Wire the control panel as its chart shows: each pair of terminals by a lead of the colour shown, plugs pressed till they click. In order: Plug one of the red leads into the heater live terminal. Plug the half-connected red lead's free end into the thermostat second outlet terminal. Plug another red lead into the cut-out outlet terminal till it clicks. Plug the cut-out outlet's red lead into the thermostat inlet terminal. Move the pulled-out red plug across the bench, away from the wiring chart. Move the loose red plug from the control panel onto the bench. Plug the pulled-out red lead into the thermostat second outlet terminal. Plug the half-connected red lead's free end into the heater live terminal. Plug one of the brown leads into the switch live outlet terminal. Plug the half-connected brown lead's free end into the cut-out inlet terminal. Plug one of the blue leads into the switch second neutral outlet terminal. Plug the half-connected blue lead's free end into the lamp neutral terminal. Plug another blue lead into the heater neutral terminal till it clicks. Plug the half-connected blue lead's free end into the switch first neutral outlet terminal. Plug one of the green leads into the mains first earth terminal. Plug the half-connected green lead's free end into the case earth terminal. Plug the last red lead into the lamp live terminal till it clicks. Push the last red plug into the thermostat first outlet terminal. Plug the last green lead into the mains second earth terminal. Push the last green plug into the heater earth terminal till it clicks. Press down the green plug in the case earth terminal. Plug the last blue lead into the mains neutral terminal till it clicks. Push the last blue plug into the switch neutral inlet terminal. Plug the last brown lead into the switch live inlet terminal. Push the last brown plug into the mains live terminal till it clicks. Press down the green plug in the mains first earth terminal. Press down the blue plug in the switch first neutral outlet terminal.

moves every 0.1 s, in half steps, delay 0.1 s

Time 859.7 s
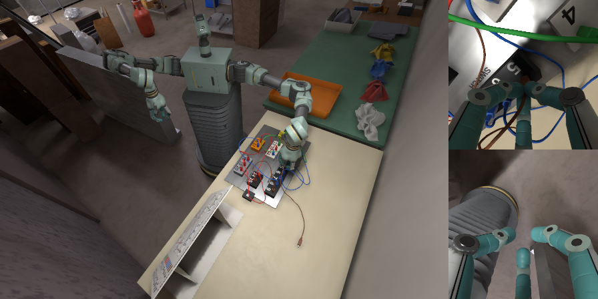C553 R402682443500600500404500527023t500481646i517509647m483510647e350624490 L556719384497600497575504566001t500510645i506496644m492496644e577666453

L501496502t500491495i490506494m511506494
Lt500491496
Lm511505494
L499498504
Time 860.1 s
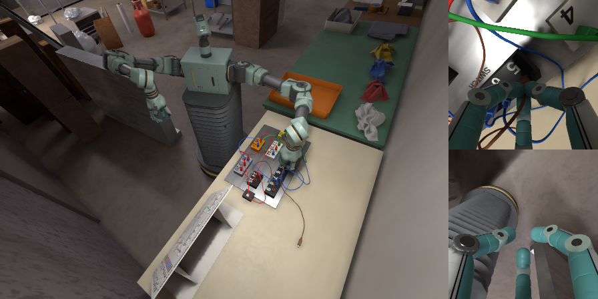C553 R402682442500600500404500527023t500481646i517509647m483510647e350624490 L556719384497600498575503566001t500510646i506496644m492496644e577666453

hold
Lt500493496i491505495m510505495
Li492505496m509504496
Lt500495497i494504496m507503496
Lt500501499i500500499m501500499
Lt500507501i508496501m494496501
Lt500509501i510494502m491494502
Lt500509501i510494502m491494502
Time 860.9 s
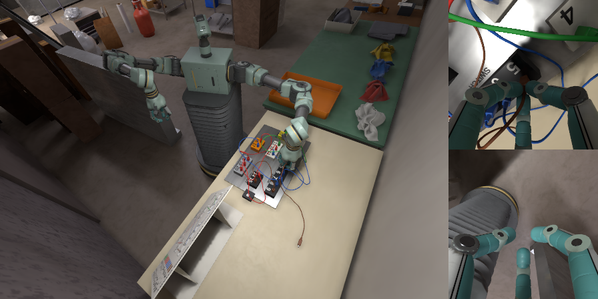C553 R402682442500600500404500527023t500481646i517509647m483510647e349624490 L556719384497600498575503566009t500514646i510494645m490494645e577666453

Lt500504500i505497501m495497501
Lt500501500
hold
L499486502
L499472502
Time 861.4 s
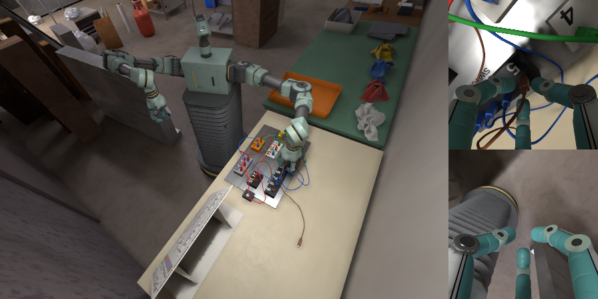C553 R402682443500600500404500527023t500481646i517509647m483510647e349624490 L557719384497600498575503566023t500520646i517490646m483490646e577666453

L499450504
L499428504
L499416504
L499412504
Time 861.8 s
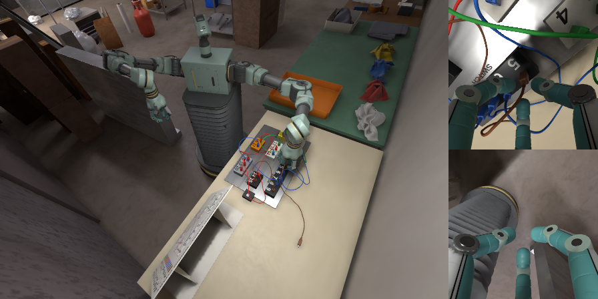C553 R402682442500600500404500527023t500481646i517509647m483510647e349624490 L557714384497600498575503566023t500519646i517490646m483490646e576663453

L499422504
L497438503
L498456501
L498474501
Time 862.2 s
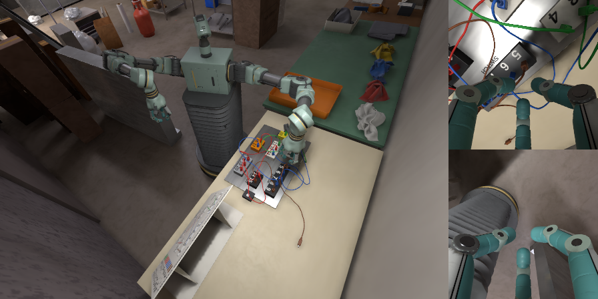C553 R402682443500600500404500527023t500481646i517509647m483510647e349624490 L557701384497600498575504566023t500519646i517490646m483490646e574657452

hold
hold
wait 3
R499494504 L497492503
R499484504e501490496 L497484503e493484494
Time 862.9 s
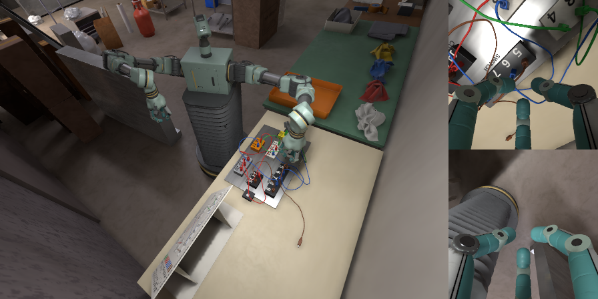C553 R402682443500600500404500527023t500481646i517509647m483510647e349624490 L557699384497600498575503566023t500519646i517490646m483490646e574656452

R499468504e501474496 L499468504e493468494
R499452502e503456497 L499450504e493452494
R498436501e505444497 L499434504e491442493
R498434501e505442497 L499432504e491440493
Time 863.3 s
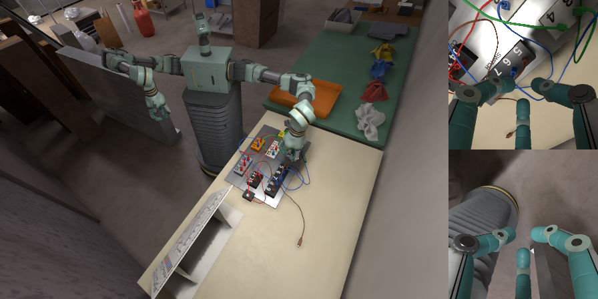C553 R402679443500600500404500527023t500481646i517509647m483510647e349621490 L557695384497600498575503566023t500519646i517490646m483490646e574652452

R499436504e503444497 L499436504e491440493
R499442504e503446497 L499440502e493444494
R499444504e501448496 L498442501e493446494
R499444504e501448496 L498442501e493446494
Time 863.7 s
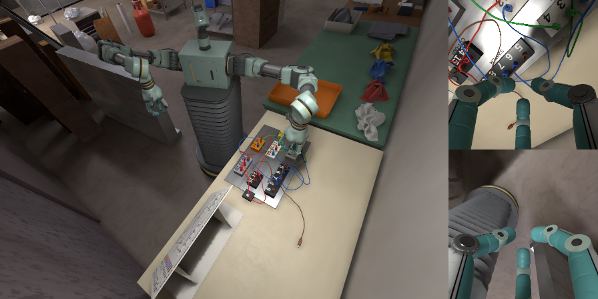C553 R402669443500600500404500527023t500481646i517509647m483510647e350611490 L557685384497600498575503566023t500519646i517490646m483490646e574643452

R499442504e501446496 L497442503e493446494
R497442503e501446496 L499440504e493444494
R498442501e503446497 L499440504e493444494
R498446501e502448494 L499444504e493446494
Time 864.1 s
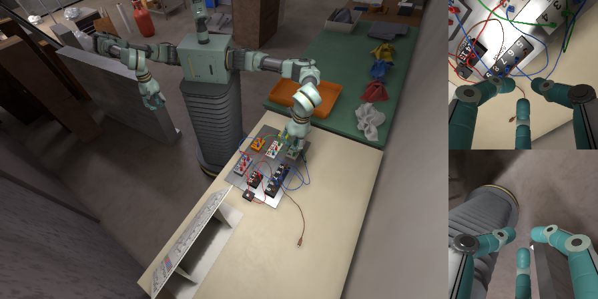C553 R402660443500600500404500527023t500481646i517509647m483510647e350603490 L557676384497600498575503566023t500519646i517490646m483490646e574634452

R499450502e502450494 L499450504e495448495
R499460504e498456491 L497460503e497456495
L499474504
hold
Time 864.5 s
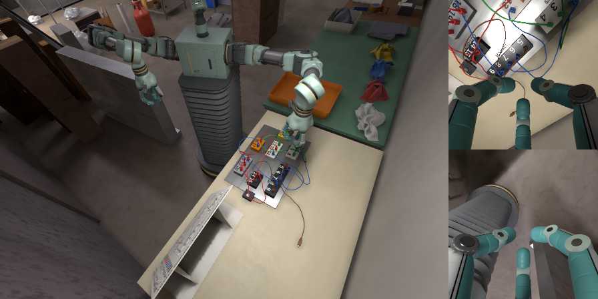C553 R402651442500600500404500527023t500481646i517509647m483510647e349593490 L557668384497600498575503566023t500519646i517490646m483490646e574624452

hold
hold
hold
hold
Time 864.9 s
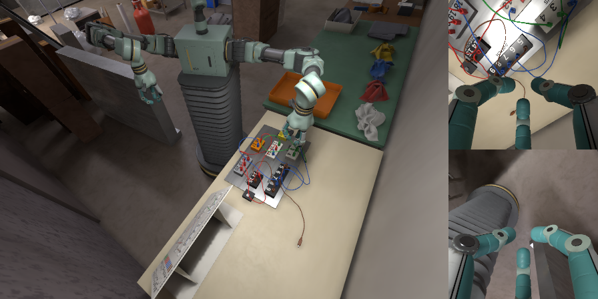C553 R402651442500600500404500527023t500481646i517509647m483510647e349593490 L557667384497600498575503566023t500519646i517490646m483490646e574624452

B502500501
B507500503
B516501505
B525502508
B533502511
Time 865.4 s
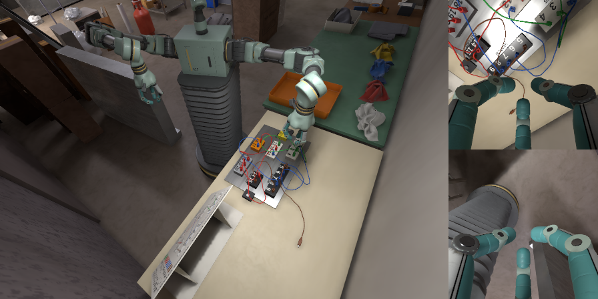C553 R402650441500600499403500526023t500481646i517509647m483510647e349593486 L557667383497600498575504566023t500519646i517490646m483490646e574624450

B540502513
B546503515
B550504517
B552504518
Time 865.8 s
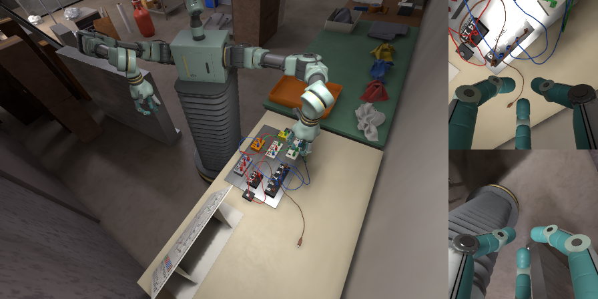C553 R403651419500600500403500522023t500481646i517509647m483510647e348593460 L560667368498600498572503569023t500519646i517490646m483490646e574624435

B553503518
B553503518
B552503518
B550504516
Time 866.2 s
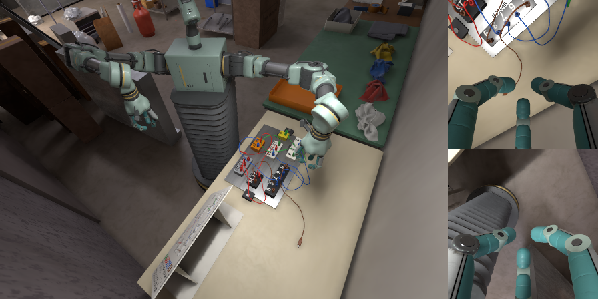C553 R405651398500600500402500518023t500481646i517509647m483510647e348593440 L564667354497600498569503573023t500519646i517490646m483490646e575624424

B545503515
B539503513
B531502511
B524501508
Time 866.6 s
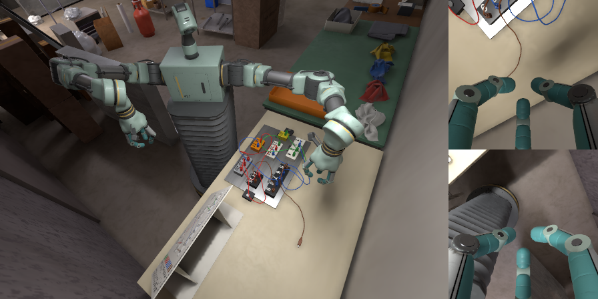C553 R407651377500600500401500513023t500481646i517509647m483510647e348592417 L569668340498600498566503575023t500519646i517490646m483490646e577624411

B515500505
hold
hold
hold
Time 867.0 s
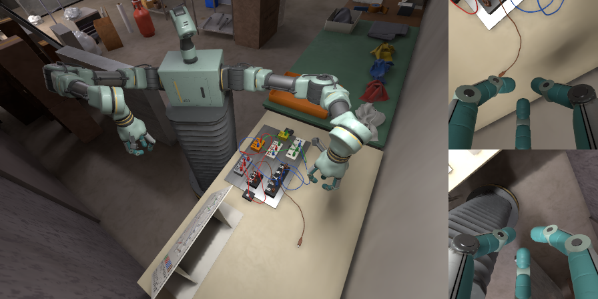C553 R408651369500600500401500512023t500481646i517509647m483510647e348592409 L570667335498600498564503577023t500519646i517490646m483490646e577624406

hold
hold
hold
hold
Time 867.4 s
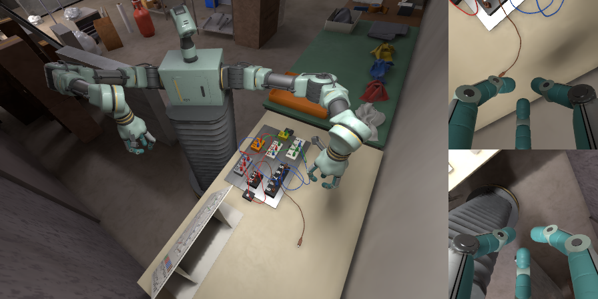C553 R408651370500600500401500512023t500481646i517509647m483510647e349592409 L570667336498600498564503576023t500519646i517490646m483490646e577624406

hold
hold
hold
hold
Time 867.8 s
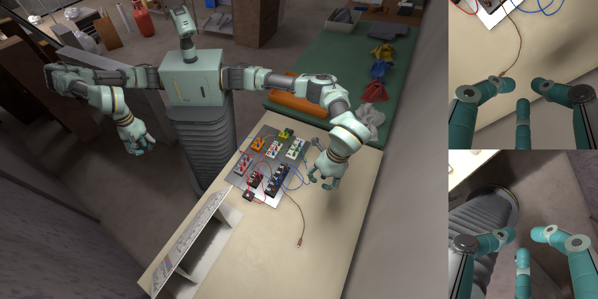C553 R408651370500600500401500512023t500481646i517509647m483510647e349592409 L570667335498600498564503576023t500519646i517490646m483490646e577624406

hold
hold
L493496490503512497500t500499500i498501499m502502499
L492496479505526494500t500494498i492505496m509505496
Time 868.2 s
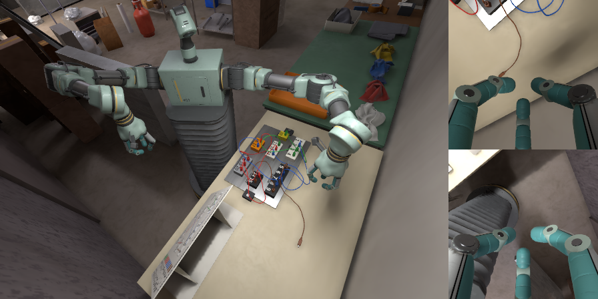C553 R408651370500600500401500512023t500481646i517509647m483510647e349593409 L570667335498600498564503576023t500519646i517490646m483490646e577624406

L488496468509538491500t500498499i497502499m503502499
L486496463510546489500t500493497i492505496m509505496
L486500463510548487500t500500501i501500501m499500501
L487502465509548486500t500496499i496503498m505503498
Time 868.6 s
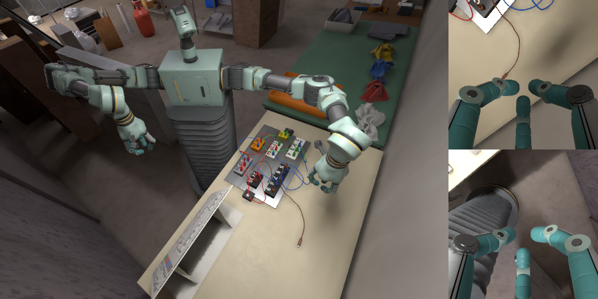C553 R408651370500600500401500512023t500481646i517509647m483510647e349593409 L569667330502600502578497562009t500514644i510494643m490494644e569621398

L488510468507548485500t500505502i506497503m494496503
L490516473505548485500i505497503
L491522476506550483500t500504502
L491526481506548483500
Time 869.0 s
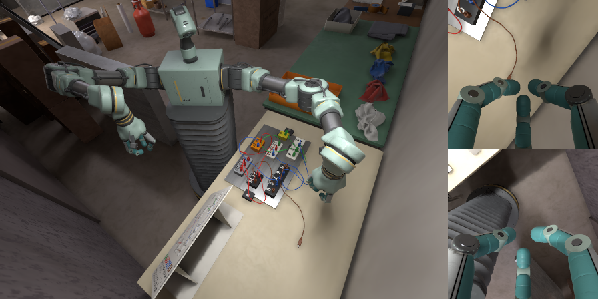C553 R408651370500600500401500512023t500481646i517509647m483510647e349592409 L568669325509599505590489542015t500517646i513493645m487493645e565620393

L491530482503550484500
L491532485503548484500
L492534488501548483500
L492534490501548483500
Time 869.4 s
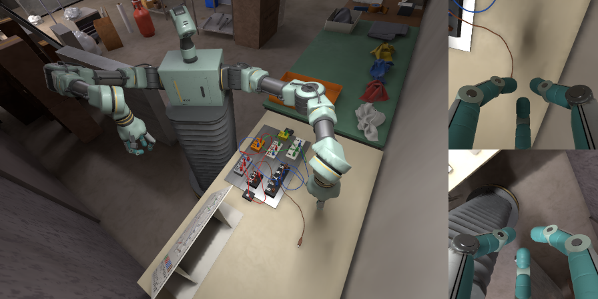C553 R408651370500600500401500512023t500481646i517509647m483510647e349592409 L567674322519598504597480517019t500518647i515491647m485491646e562621391

L493534492499548484500
L493534492499550484500
L494534493496550485500
L494534493496550485500
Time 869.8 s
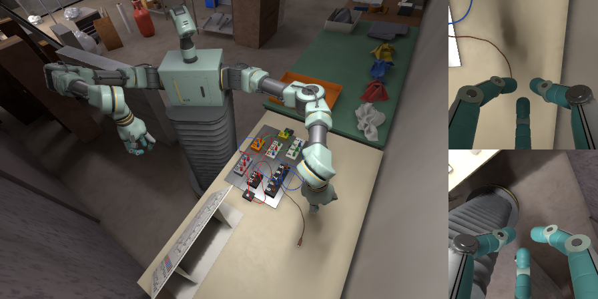C553 R408651370500600500401500512023t500481646i517509647m483510647e349592409 L566680319530595496595470488019t500518647i515491647m485491646e564625392

L494536495496548485500
L494536495494548484500
L495536496493548486500
L495534497491548485500
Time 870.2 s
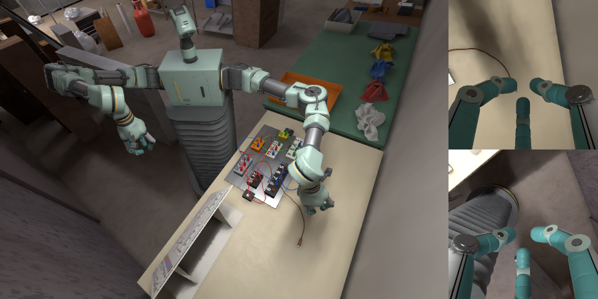C553 R408651370500600500401500512023t500481646i517509647m483510647e349592409 L566686318535593487587463467019t500518647i515491647m485491646e567627393

L496536498491548487500
L495534497491550487500
L495536496490550489500
L497536497488550488500
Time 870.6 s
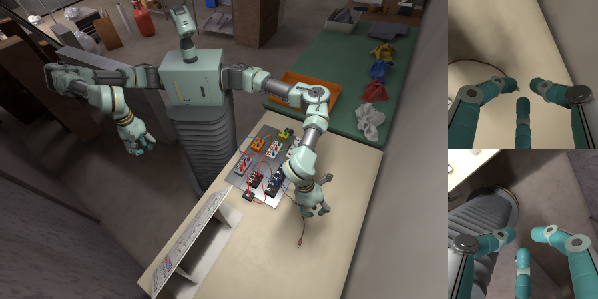C553 R408651370500600500401500512023t500481646i517509647m483510647e349592409 L566693316536589472570454445019t500518647i515491647m485491646e572632399

L497536497488548488500
L496536498487548490500
L496536498486548491500
L496536498486548491500
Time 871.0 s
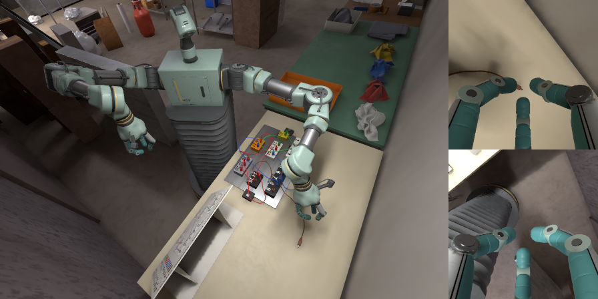C553 R408651370500600500401500512023t500481646i517509647m483510647e349592409 L565698315533585459553447434019t500518647i515491647m485491646e576635402

L499536497484548492500
L497536497484550492500
L499536497483550494500
L499536497485550495500
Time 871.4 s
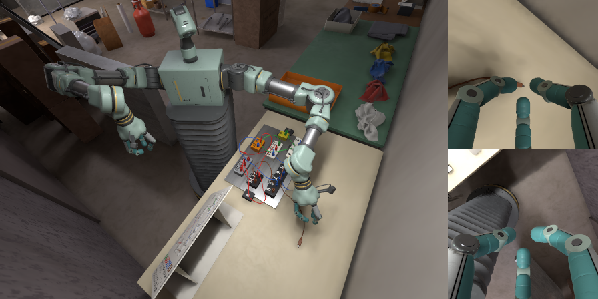C553 R408651370500600500401500512023t500481646i517509647m483510647e349592409 L565705313523579443529439426019t500518647i515491647m485491646e581641410

L499536497484548497500
L500536496483548499500
L500536496483548499500
L500536496483548499500e506512511
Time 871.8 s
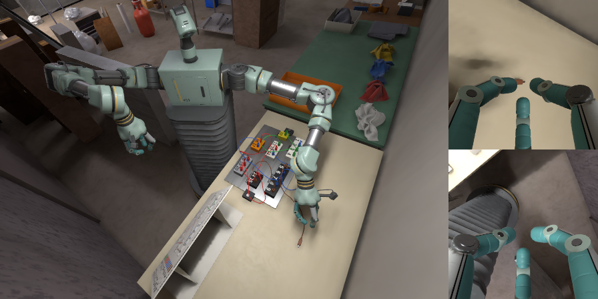C553 R408651370500600500401500512023t500481646i517509647m483510647e349593409 L565710312509574434511433426019t500518647i515491647m485491646e584644414

L499534497484546501500
L499530497486544502500
L499524497488538503500
L500518496488530501500
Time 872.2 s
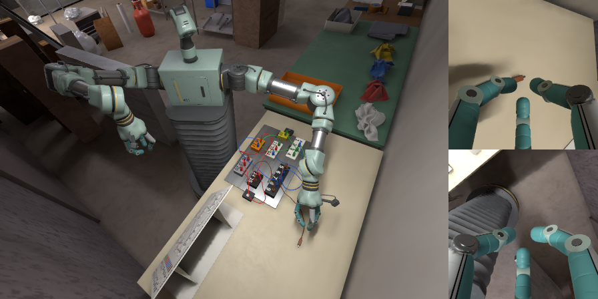C553 R408651370500600500401500512023t500481646i517509647m483510647e349593409 L564717311489568428491427432019t500518647i515491647m485491646e584646416

L502514496488524501500
L502512496490522502500
L499514497491522500500
L498516499492524503500
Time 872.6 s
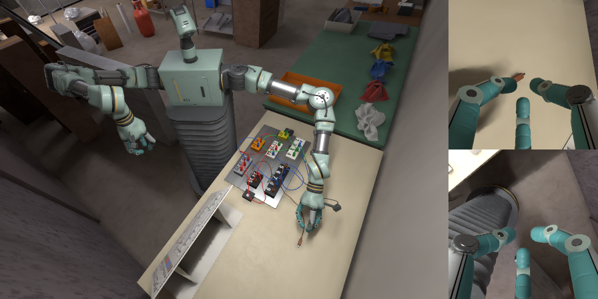C553 R408651370500600500401500512023t500481646i517509647m483510647e349593409 L564720310478564427482423438019t500518647i515491647m485491646e584649416

L496518498490528502500
L497522497489532504500
L497526497489530504500
L498528495489526504500
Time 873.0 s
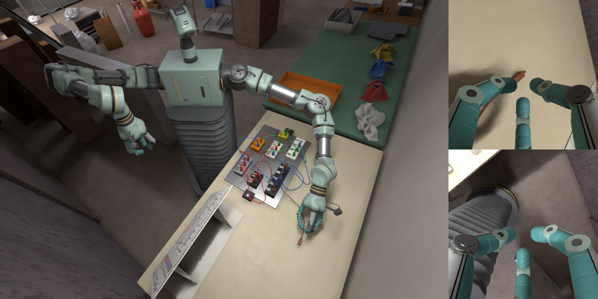C553 R408651370500600500401500512023t500481646i517509647m483510647e349593409 L564724309466561428475421445019t500518647i515491647m485491646e582660416

L496520498
hold
hold
hold
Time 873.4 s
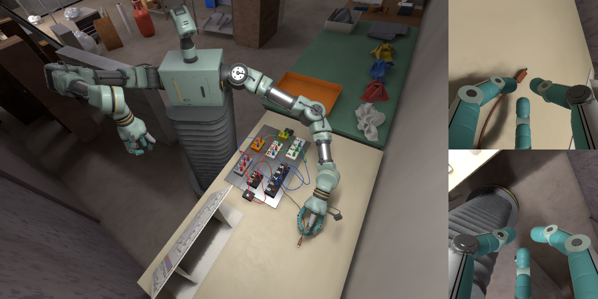C553 R408651370500600500401500512023t500481646i517509647m483510647e349593409 L564728308459558429471418450019t500518647i515491647m485491646e580665415

hold
hold
L490504489500502500500
L481512474503502499500
L470522460
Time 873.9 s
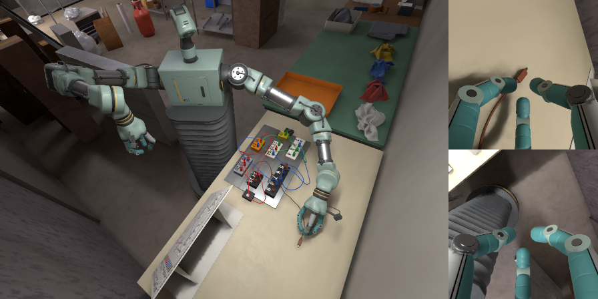C553 R408651370500600500401500512023t500481646i517509647m483510647e349593409 L564728308459557429471418450019t500518647i515491647m485491646e580665415

L468530454
L476534467503500499500
L484532482
L494520495
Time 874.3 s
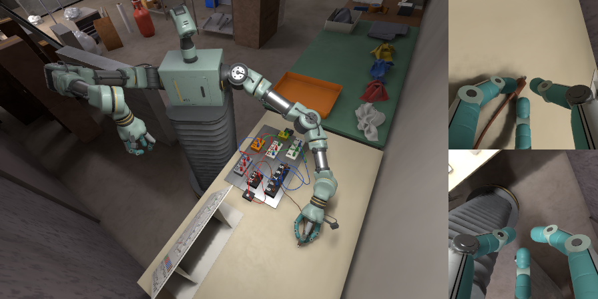C553 R408651370500600500401500512023t500481646i517509647m483510647e349593409 L559733302458559430470419450019t500518647i515491647m485491646e574669407

hold
Lm499498501
Li501497501
Li501496501m499496501
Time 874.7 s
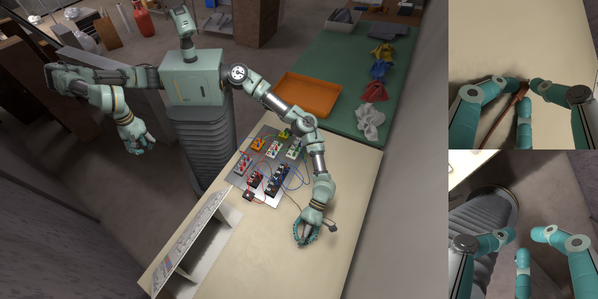C553 R408651370500600500401500512023t500481646i517509647m483510647e349592408 L559735301458559430471419449017t500518647i515494646m485494646e571671405

Li501495501
Lt500498500i484507491m515506493
Li483507491m516507492
Li486506492m513505493
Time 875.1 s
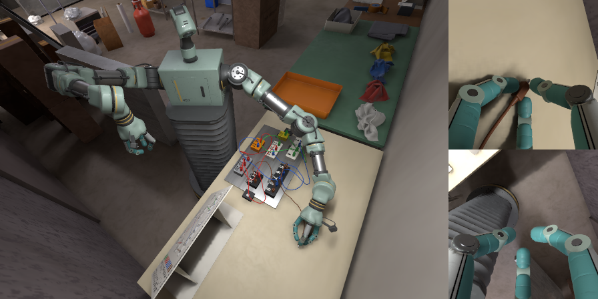C553 R408651370500600500401500512023t500481646i517509647m483510647e349593408 L559735301459559431470419449012t500517647i511496644m488496644e571672405

Li488501494m512500495
hold
hold
hold
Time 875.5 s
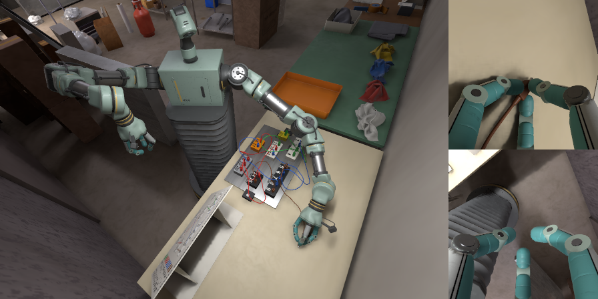C553 R408651370500600500401500512023t500481646i517509647m483510647e349593409 L559736300458559431470419449010t500516647i511498643m488498644e571672405

hold
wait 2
Li483505490m517506490
hold
hold
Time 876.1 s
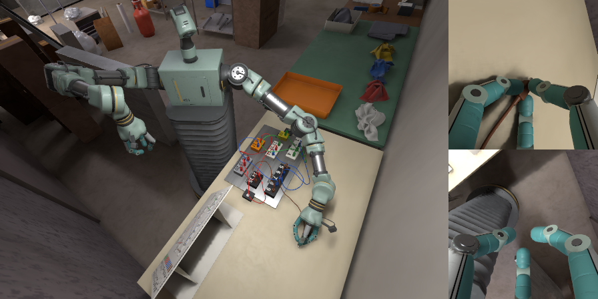C553 R408651370500600500401500512023t500481646i517509647m483510647e349593409 L559736301459559431470419449010t500516647i511499643m488498644e571671405

Li484503491m516503491
Lt500499500m516502491
Lt500498499
hold
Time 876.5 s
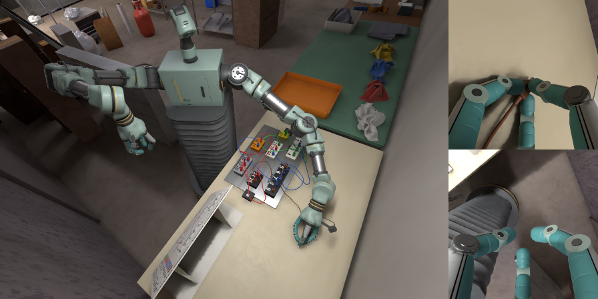C553 R408651370500600500401500512023t500481646i517509647m483510647e349593409 L559736301459559431470419449009t500516647i511500643m488500643e571672405

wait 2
L498484504
L499468502
L499446502
L499426502
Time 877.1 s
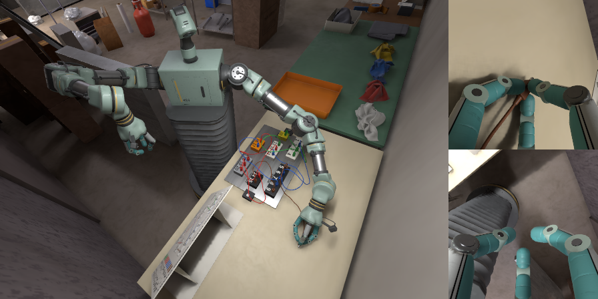C553 R408651370500600500401500512023t500481646i517509647m483510647e349593409 L559732300458559431471419449009t500515646i511500643m488500643e573669406

L498402504
L497384503
L498376504
L498380504
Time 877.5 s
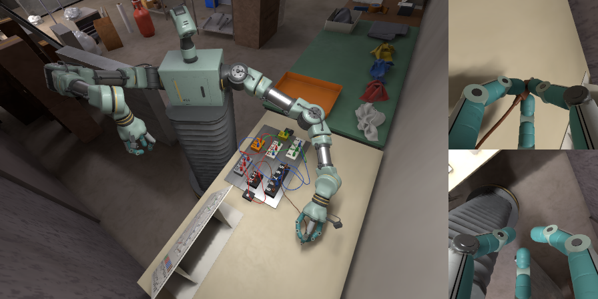C553 R408651370500600500401500512023t500481646i517509647m483510647e349593409 L559717300459559431470419449009t500515646i511500643m488500643e578659409

L498392504
L498408504
L497426503
L497446503
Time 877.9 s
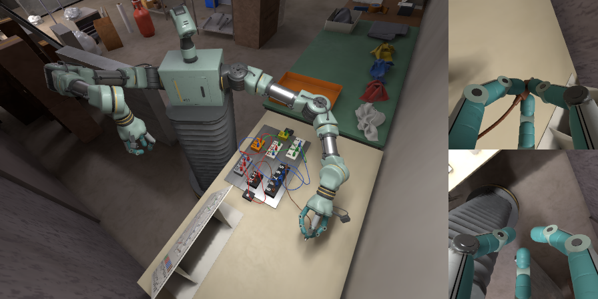C553 R408651370500600500401500512023t500481646i517509647m483510647e349593409 L559703301459559431470419449009t500515646i511500643m488500643e581653411

L497464503
hold
hold
hold
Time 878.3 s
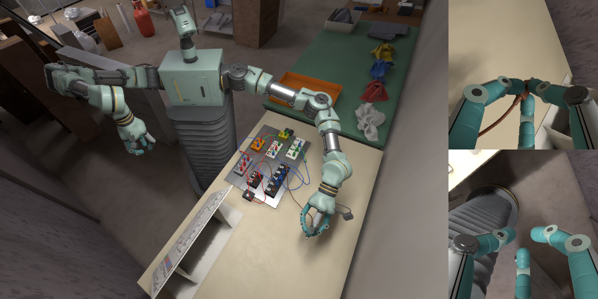C553 R408651370500600500401500512023t500481646i517509647m483510647e349593409 L559698301459559431470419449009t500515646i511500643m488500643e582650411

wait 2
B497500501
B489501505
B476502510
B464503515
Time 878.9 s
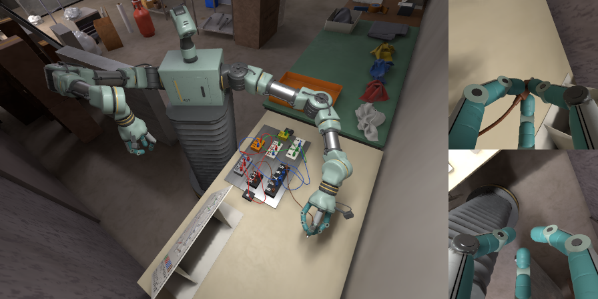C553 R410652372500600501401500511023t500481646i517509647m483510647e350592412 L562699305460560431471420448009t500515646i511500643m488500643e584649418

B452504519
B443505522
B436505525
B433505527
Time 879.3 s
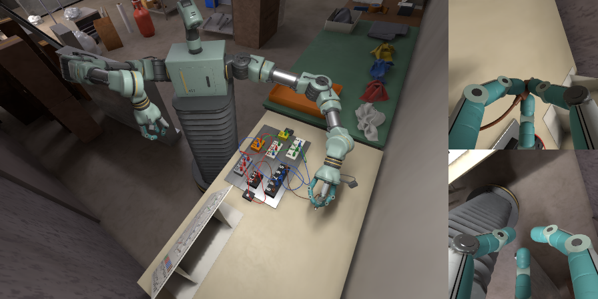C553 R420650391500600500400500505023t500481646i517509647m483510647e356592423 L575697331463559428474419447009t500515646i511500643m488500643e589649439

B432505528
B434504527
B438504525
B445504523
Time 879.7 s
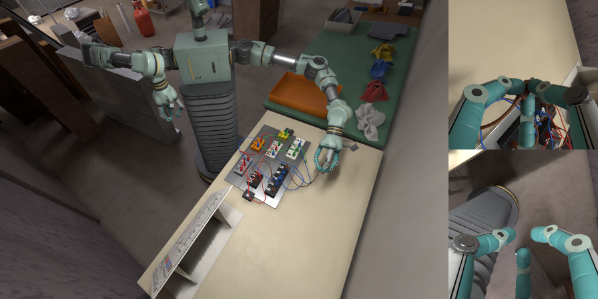C553 R431651415500600500400500498023t500481646i517509647m483510647e365593442 L590698368469559426478419445009t500515646i511500643m488500643e596650476

B454504519
B465503514
B477502509
hold
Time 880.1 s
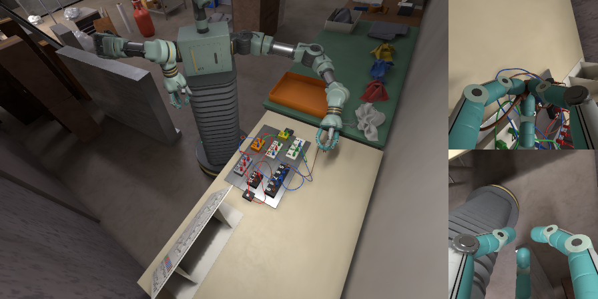C553 R437650433500600500400500492023t500481646i517509647m483510647e372593458 L599697394473559424481419445009t500515646i511500643m488500643e599650505

hold
hold
hold
hold
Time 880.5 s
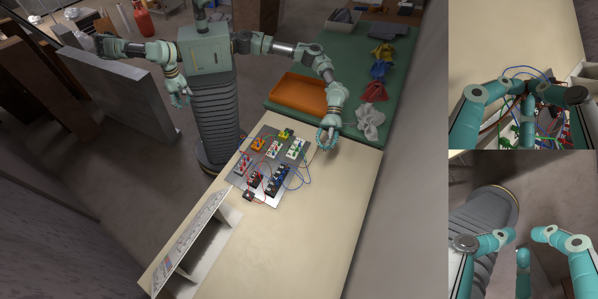C553 R437651431500600500400500492023t500481646i517509647m483510647e372593459 L598698392473559424481420444009t500515646i511500643m488500643e599650506

L501490513498500499500
hold
hold
hold
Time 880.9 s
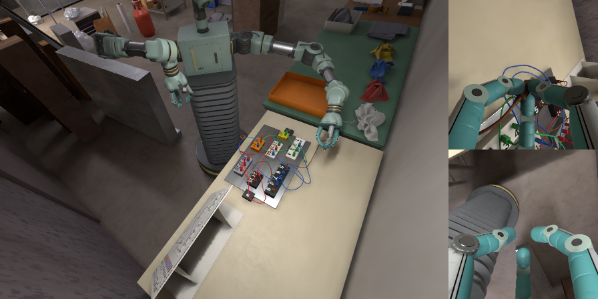C553 R437650433500600500400500492023t500481646i517509647m483510647e371592459 L599697394473559424481419444009t500515646i511500643m488500643e599650507

L497498500
R498498503
hold
L497494508
